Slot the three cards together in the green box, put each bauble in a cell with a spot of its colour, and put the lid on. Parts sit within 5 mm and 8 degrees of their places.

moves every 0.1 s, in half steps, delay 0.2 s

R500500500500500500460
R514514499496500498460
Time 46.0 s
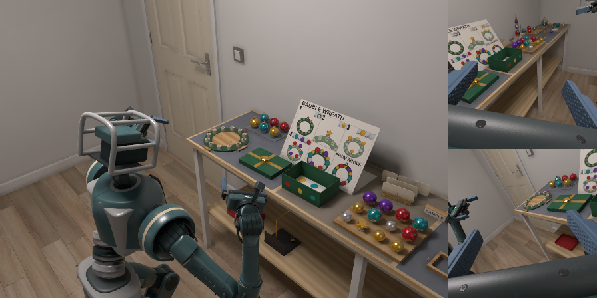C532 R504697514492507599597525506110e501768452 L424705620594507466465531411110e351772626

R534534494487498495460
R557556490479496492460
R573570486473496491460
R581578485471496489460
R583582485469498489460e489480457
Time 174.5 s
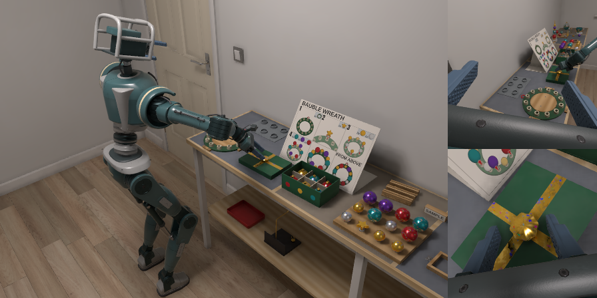C532 R535761649570572497495500400060e488685586 L409665770592507461461531413110e337732779

R510514499
hold
R500500500
R500500500498500500494
hold
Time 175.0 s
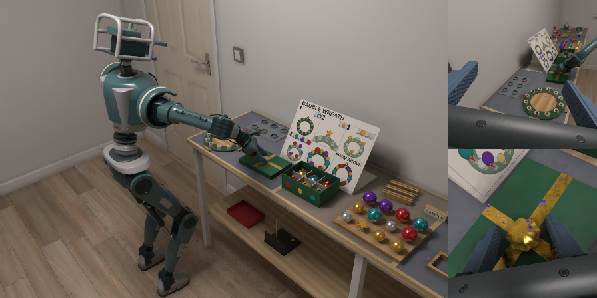C532 R538765649570572497495500400060e489686588 L409665770592507461461531413110e337732779

hold
hold
hold
R500498500500500500494
R500498500500500500494
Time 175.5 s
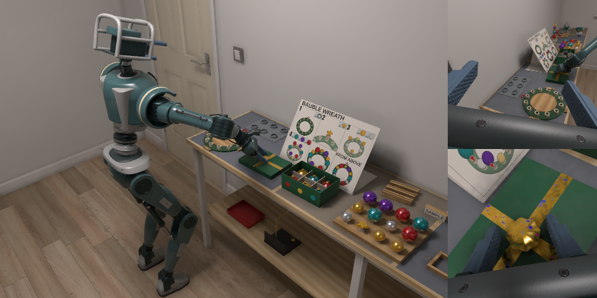C532 R538765649570572496495499400054e489686588 L409665770592507461461531413110e337732779

R500500500502500500494
R500502500500500500494
R500500500500500500494
R500500500500500500494
R500500500500500500494
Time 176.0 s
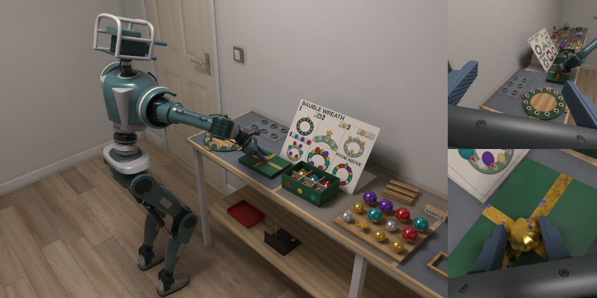C532 R538765649570572496495499400040e489686588 L409665770592507461461531413110e337732779

hold
R500500500500500500494
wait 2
R500470500
R500440500
R500412500
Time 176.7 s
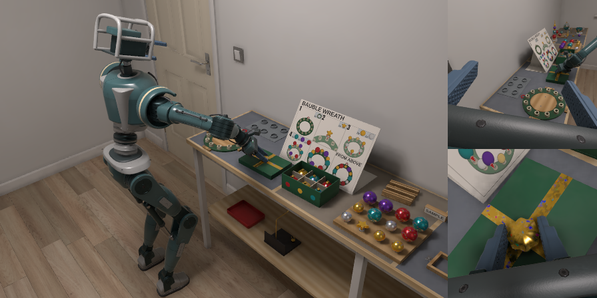C532 R538763649570572496495499400039e488685587 L409665770592507461461531413110e337732779

R502398496
R512398477
R523414451
R536444426
R545468411
